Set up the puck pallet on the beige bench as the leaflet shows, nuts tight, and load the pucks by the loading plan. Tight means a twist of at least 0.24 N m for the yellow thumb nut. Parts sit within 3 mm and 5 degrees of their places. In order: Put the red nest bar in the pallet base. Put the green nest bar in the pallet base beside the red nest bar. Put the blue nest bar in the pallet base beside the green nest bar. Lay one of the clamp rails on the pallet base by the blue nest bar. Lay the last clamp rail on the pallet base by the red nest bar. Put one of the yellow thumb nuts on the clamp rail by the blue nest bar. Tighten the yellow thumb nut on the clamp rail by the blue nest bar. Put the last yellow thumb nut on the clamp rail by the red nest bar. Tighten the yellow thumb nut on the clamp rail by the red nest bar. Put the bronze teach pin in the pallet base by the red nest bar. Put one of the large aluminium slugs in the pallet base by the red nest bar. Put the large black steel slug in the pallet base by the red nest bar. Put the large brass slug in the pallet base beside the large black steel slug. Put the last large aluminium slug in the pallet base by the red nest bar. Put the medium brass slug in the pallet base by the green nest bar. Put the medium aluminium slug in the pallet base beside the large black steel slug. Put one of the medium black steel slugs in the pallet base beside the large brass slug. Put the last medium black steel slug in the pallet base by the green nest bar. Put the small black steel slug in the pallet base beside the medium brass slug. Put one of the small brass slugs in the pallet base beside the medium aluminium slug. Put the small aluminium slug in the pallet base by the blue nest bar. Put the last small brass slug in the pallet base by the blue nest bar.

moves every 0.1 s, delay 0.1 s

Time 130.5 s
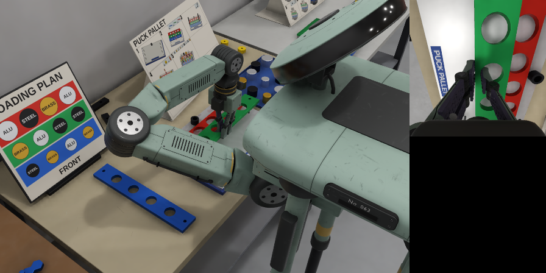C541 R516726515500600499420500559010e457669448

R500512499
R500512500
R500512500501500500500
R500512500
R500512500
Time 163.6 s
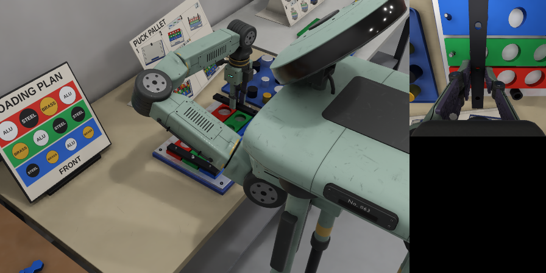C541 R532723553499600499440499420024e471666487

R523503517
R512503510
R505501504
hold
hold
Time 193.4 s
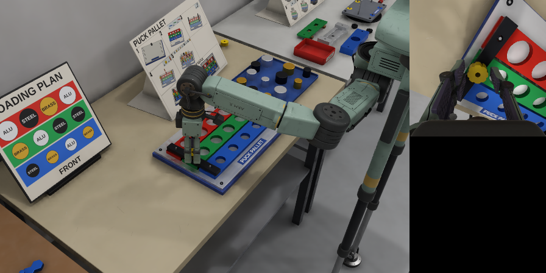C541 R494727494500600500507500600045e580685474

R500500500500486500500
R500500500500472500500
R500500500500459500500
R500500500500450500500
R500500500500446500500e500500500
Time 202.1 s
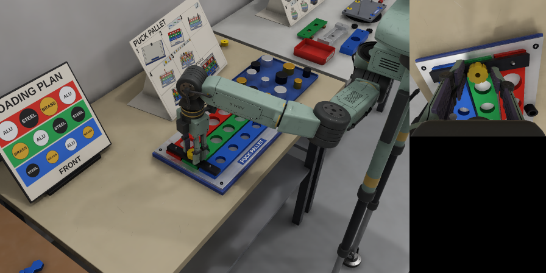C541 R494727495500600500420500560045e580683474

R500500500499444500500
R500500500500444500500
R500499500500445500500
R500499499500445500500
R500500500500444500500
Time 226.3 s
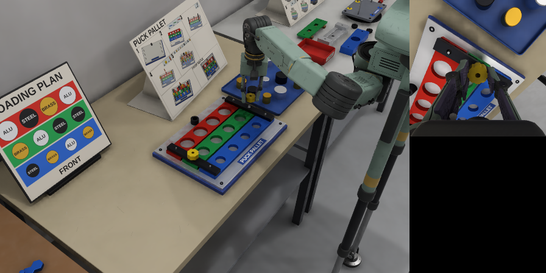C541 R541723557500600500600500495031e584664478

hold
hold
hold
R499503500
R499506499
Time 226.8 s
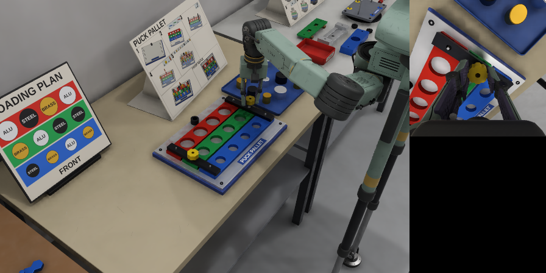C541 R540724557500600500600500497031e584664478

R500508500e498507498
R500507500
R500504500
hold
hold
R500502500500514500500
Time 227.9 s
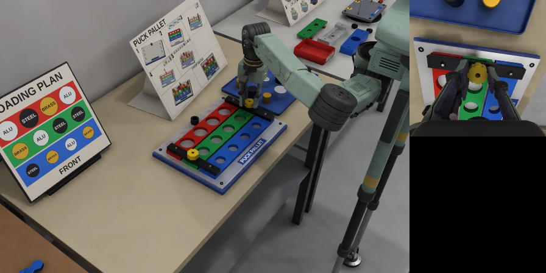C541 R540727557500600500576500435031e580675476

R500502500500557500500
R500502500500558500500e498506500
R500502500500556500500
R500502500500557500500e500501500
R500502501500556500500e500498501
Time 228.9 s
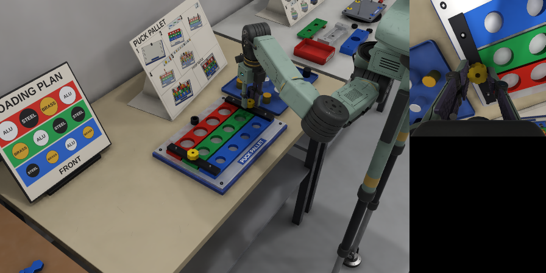C541 R540727557500600500406500466031e578680476

R500502501500556500500e500500500
R500502501500557500500e501498500
R501502501500556500500e500501500
R501502501500555500500e500500500
R501502501500557500500e499503500
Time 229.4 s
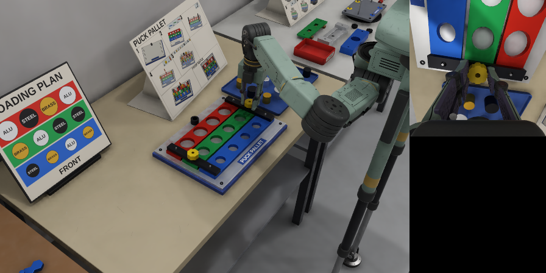C541 R540727557500600500429500571031e578680476

R501502501500557500500e501497500
R501502500500557500500e500501500
R501502500500557500500e500500500
R501502500500557500500e500501500
R501502500500555500500
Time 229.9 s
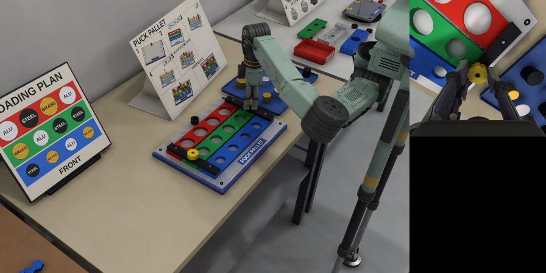C541 R540727557500600500516500599031e578680476

R501502500500548500500
R501502500500537500500
R501502500500521500500
hold
hold
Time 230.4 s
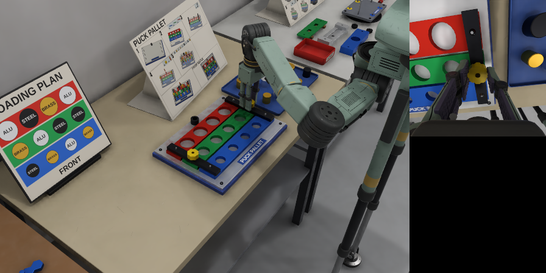C541 R540727557500600500572500569031e577686476

R501502500500501500514
hold
R501501500500500500500
hold
hold
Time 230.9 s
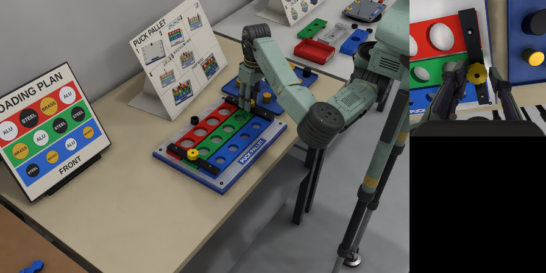C541 R541727557500600500573500569045e577686476

R499500500
R499500500500498500500
R500500501500486500500e502492500
R500499501500472500500
R500499500500459500500
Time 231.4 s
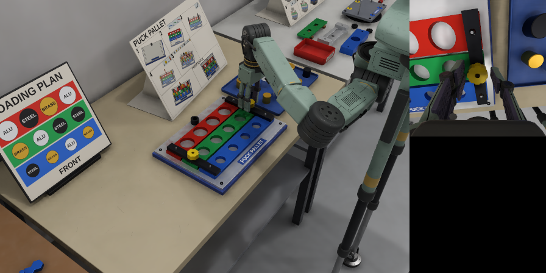C541 R540727557500600500561500579045e577683476

R500500500500450500500
R500500500500445500500
R500500500500443500500e509476501
R500500500500445500500
R500499500501445500500
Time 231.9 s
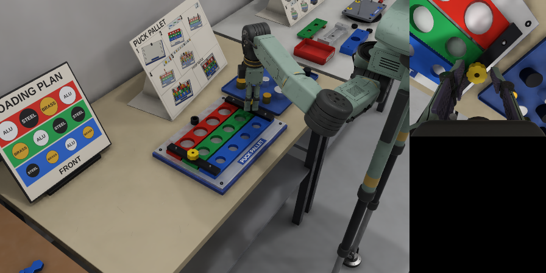C541 R540727557500600499470501596045e581671477

R500499500501445500500e506488501
R500500499500445500500e503495500
R500501499500443500500e499504499
R500500500500445500500e500501500
R500500501500446500500e499502500
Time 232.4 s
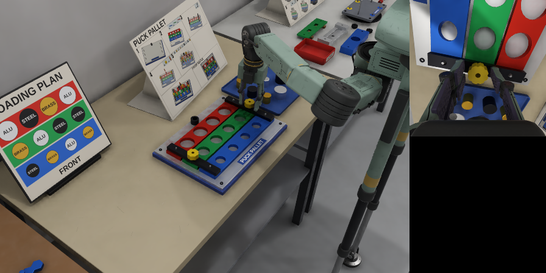C541 R540727557500600500403500523045e583669477

R500500500500444500500e500499501
R500500500500444500500e499502500
R500500499500444500500e501498500
R500500500500444500500e499502500
R500500500500444500500e500499501
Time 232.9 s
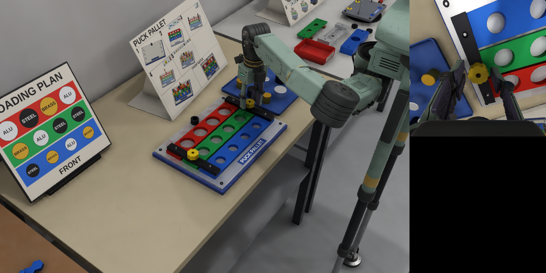C541 R540727557500600500431500428045e583669477

R500500500500445500500e499502500
R500500500500444500500e501497501
R500500500500445500500e499502500
R500500500500445500500e500498501
R500500500500445500500e499502500
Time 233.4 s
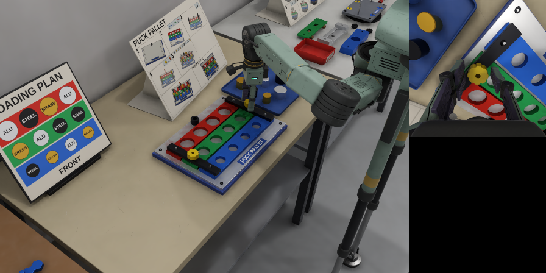C541 R540727557500600500528500404045e583668477

R500500500500445500500e501498501
R500500500500444500500e499502500
R500500500500446500500e500498501
R500500500500455500500
R500500500500464500500
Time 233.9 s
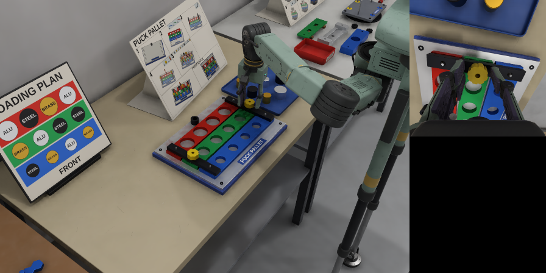C541 R540727557500600500598500479045e583667477

R500500500500479500500
hold
R500500500
hold
R500500500500500500476
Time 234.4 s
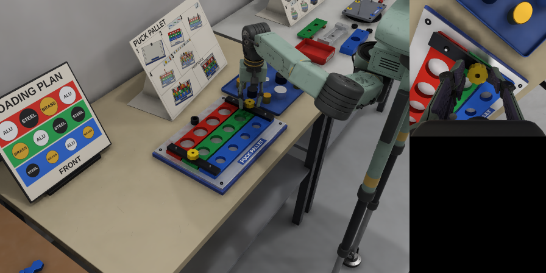C541 R540727557500600500600500498045e584664478

hold
hold
hold
hold
hold
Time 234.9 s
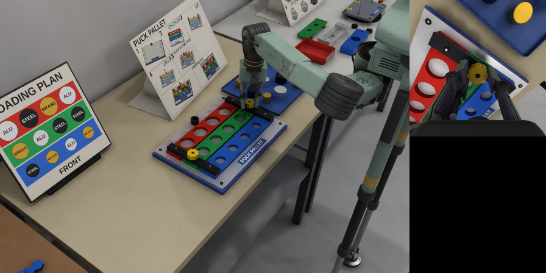C541 R540727557500600500600500498031e584664478

hold
hold
R500500500500503500500
R500500500500514500500
R500500500500527500500
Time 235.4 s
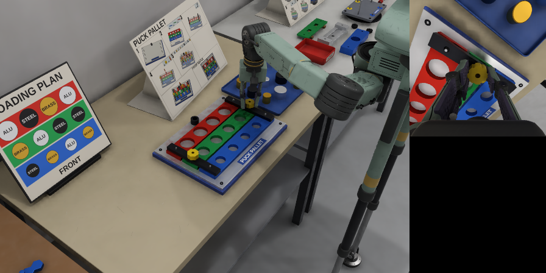C541 R540727557500600500599500490031e584665478

R500500500500540500500
R500500500500548500500e491524496
R500500500500553500500
R500500500500553500500
R500500500500554500500
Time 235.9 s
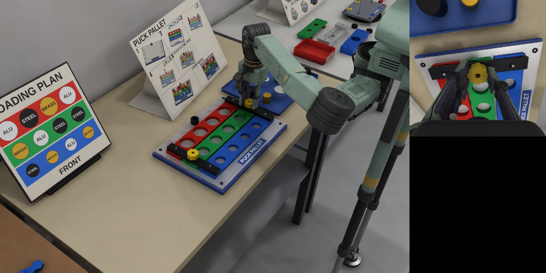C541 R540727557500600500555500416031e580676476

R500500500500553499500
R500500500500552499500e498505500
R500500500500554500500
R500500500500553500500e500500500
R500500500500554500500e501497500
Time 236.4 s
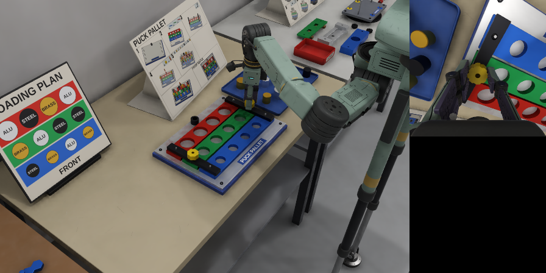C541 R540727557500600500460500408031e578681476

R500500500500554500500e500500500
R500500501500553500500e500497501
R500500501500554500500
R500500501500553500500e499500501
R500500500500553500500e500499501
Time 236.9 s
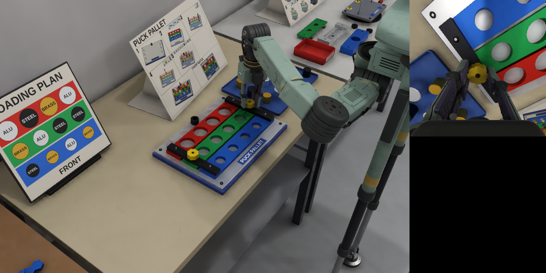C541 R540727557500600500401500485031e578681476

R500500500500553500500e499501501
R500500501500553500500e500497501
R500500501500553500500
R500500501500553500500e501496500
R500500501500554500500e501496500
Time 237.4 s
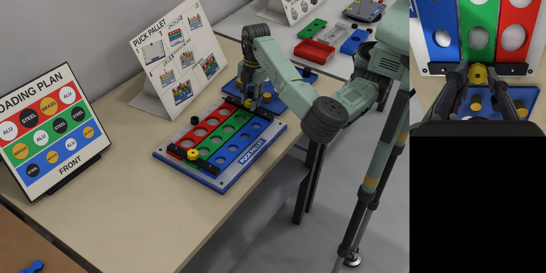C541 R540727557500600500441500581031e578680476

R501500501500553500500e499502500
R500500501500552500500e500499500
R501500501500554500500
R500500501500553500500e501498499
R500500501500553500500e501498499
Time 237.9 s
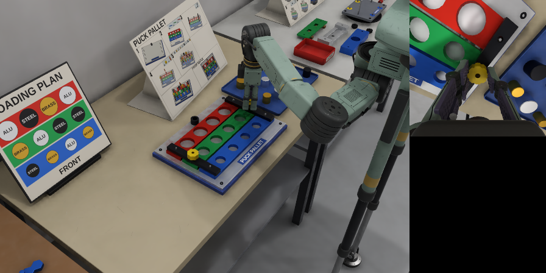C541 R540727557500600500527500596031e578681476

R501500500500551500500
R501500500500546500500
R501500501500536500500
R501500501500520500500
hold
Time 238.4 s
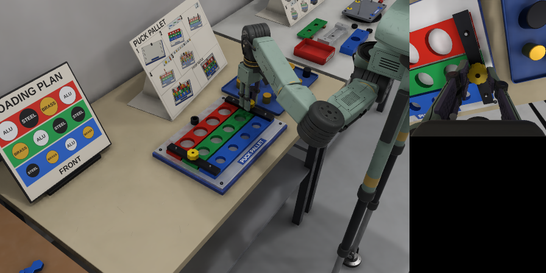C541 R540727557500600500583500555031e576686476

hold
R500500500500500500514
hold
hold
hold
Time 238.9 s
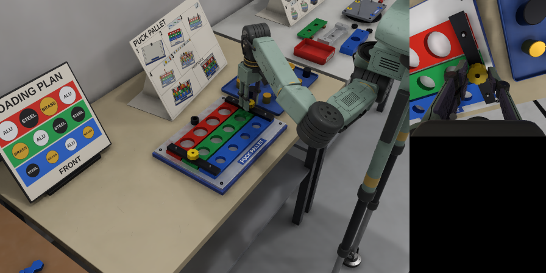C541 R540727557500600500583500555045e576686477

hold
hold
R500500500500497500500
R500500500500486500500
R500500500500472500500
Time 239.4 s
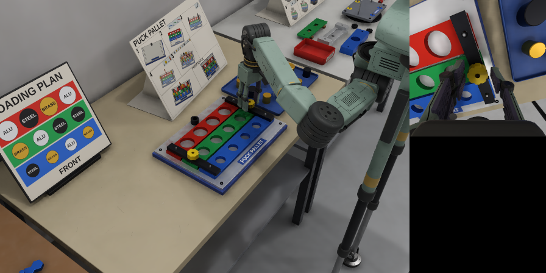C541 R540727557500600500575500567045e577685476

R500500500500459500500e506483499
R500499500500449500500
R501499500500445500500
R500500500501444500500
R500500500501445500500e510478501
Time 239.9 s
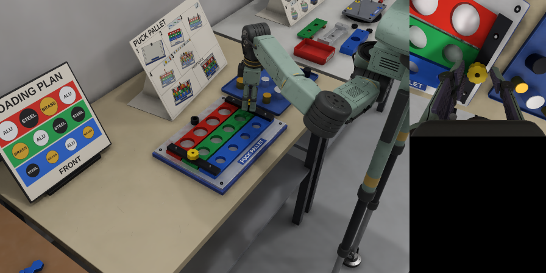C541 R540727557500600500488500599045e580675476

R500500500500444500500
R500500500500444500500e505487502
R500500500500446500500e502497499
R500500500500445500500e500501499
R500500500500444500500e500500500
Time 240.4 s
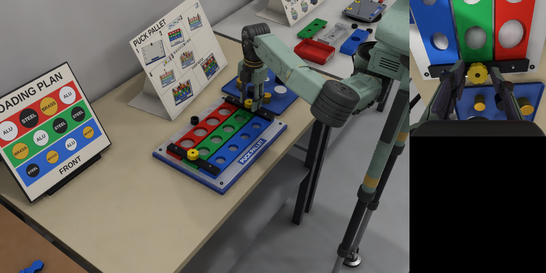C541 R540727557500600500408500539045e583669477

R500500500500445500500e500501500
R500500500500445500500e501499500
R500500500500444500500e500500500
R500500500500445500500e500500500
R500500500500445500500e499502500
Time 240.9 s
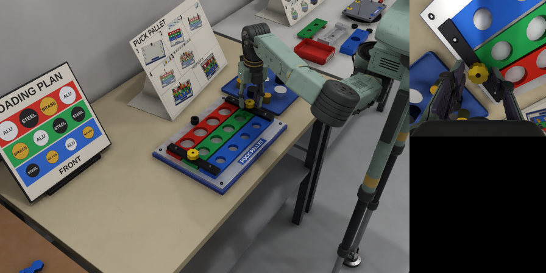C541 R540727557500600500414500449045e583669477

R500500500500445500500e500500500
R500500500500444500500e500500500
R500500500500444500500e501499500
R500500500500444500500e500501500
R500499500500445500500e500499500
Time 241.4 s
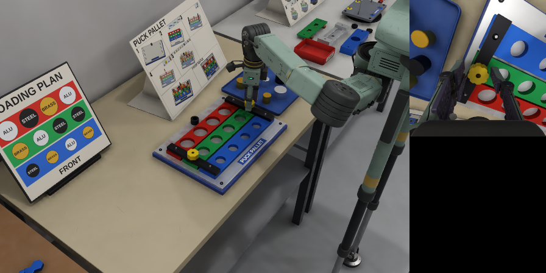C541 R540727557500600500511500401045e583669477

R500500500500445500500e499501500
R500500500500445500500e500500500
R500500500500444500500e499501501
R500500500500445500500e500500500
R500500500500454500500
